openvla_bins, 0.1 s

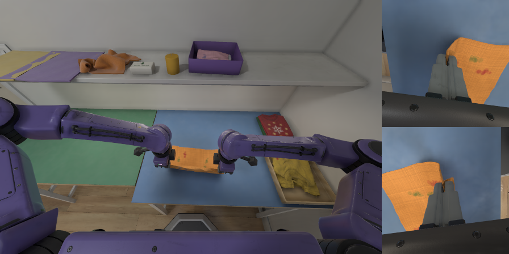R 133 186 559, 0 64 77, -9 76 -64, 3. L -108 169 573, 0 65 76, 9 -76 64, 3. Base. Head 0 50. Camera 661, 0 -64 -77

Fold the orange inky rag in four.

128 125 134 128 128 128 16 128 124 135 128 128 128 16 128 128 128 128 128
